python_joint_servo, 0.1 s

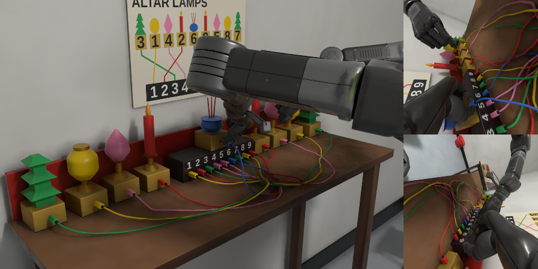R joints 98 54 -100 93 119 -42 -84, 558 -185 143, 52 8 -85, -16 99 0, 8, tips 15 30 124, 15 64 125, 6 43 74, -10 40 66, -22 39 59. L joints 101 20 -114 82 72 -25 -12, 619 -5 97, 55 10 -83, -16 99 1, 0, tips 10 -38 124, 16 -58 126, 7 -45 62, -10 -43 56, -22 -42 51. Torso joints 263. Base. Camera -154 809 469, 70 -64 -30, -68 -74 -1
right.servo_j([1.707, 0.938, -1.745, 1.627, 2.085, -0.733, -1.474])
right.gripper.move(0.008)
right.move_thumb(0.015, 0.030, 0.124)
right.move_index(0.015, 0.064, 0.125)
right.move_middle(0.006, 0.043, 0.074)
right.move_ring(-0.010, 0.040, 0.066)
right.move_little(-0.022, 0.039, 0.059)
left.servo_j([1.756, 0.344, -1.988, 1.435, 1.250, -0.444, -0.217])
left.gripper.move(0.000)
left.move_thumb(0.010, -0.038, 0.124)
left.move_index(0.016, -0.058, 0.126)
left.move_middle(0.007, -0.045, 0.062)
left.move_ring(-0.010, -0.043, 0.056)
left.move_little(-0.022, -0.042, 0.051)
torso.move(0.263)
base.move(0.000, 0.000, 0.000)

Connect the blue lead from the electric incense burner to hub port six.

right.move_index(0.015, 0.063, 0.125)
right.move_middle(0.006, 0.044, 0.074)
right.move_little(-0.021, 0.039, 0.059)
left.servo_j([1.754, 0.340, -1.989, 1.416, 1.275, -0.438, -0.245])
left.move_thumb(0.013, -0.051, 0.120)
left.move_index(0.018, -0.045, 0.122)
left.move_middle(0.006, -0.045, 0.063)
left.move_ring(-0.011, -0.043, 0.055)
left.move_little(-0.021, -0.041, 0.052)
